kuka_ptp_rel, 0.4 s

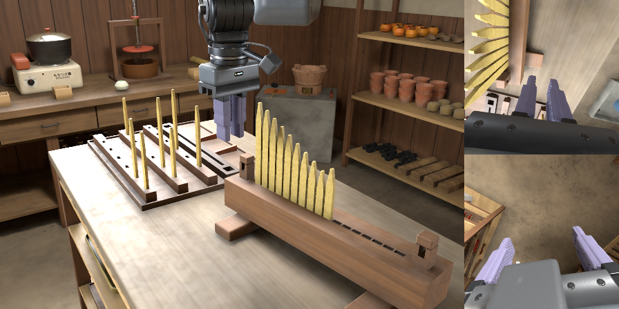R joints -20 121 19 116 -73 24 130, 397 -431 1193, 0 0 -100, 0 -100 0, 94. L joints 36 131 -98 82 -39 39 22, -46 795 1112, 0 0 -100, 57 82 0, 20. Torso joints 692. Base. Camera -267 1495 1376, 27 -88 -39, -96 -29 -1

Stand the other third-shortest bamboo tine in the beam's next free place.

L: PTP_REL {A1 -3.14, A2 -1.88, A3 12.75, A4 7.68, A5 -5.06, A6 -6.38, A7 8.27}
